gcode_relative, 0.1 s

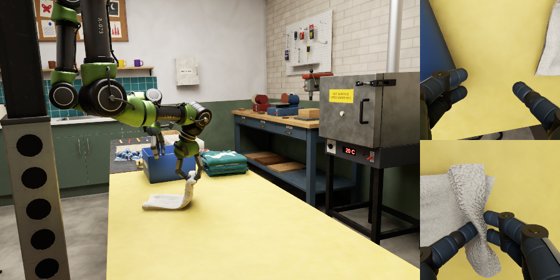R 383 -122 899, 21 -4 -98, 83 -52 20, 5, tips 0 -22 143, 12 1 147, -12 0 145. L 339 118 953, 10 -2 -99, -54 -84 -4, 52, tips 0 35 146, 12 -34 146, -12 -34 147. Base. Camera -110 -1109 1227, 49 86 -17, 86 -50 -4

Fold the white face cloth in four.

T1 G91 G1 X-0.2 Y0.0 Z0.3 A0.0 B0.0 C0.0 S0.0
T2 G91 G1 X0.0 Y0.0 Z0.0 A0.0 B0.0 C0.0 S52.3
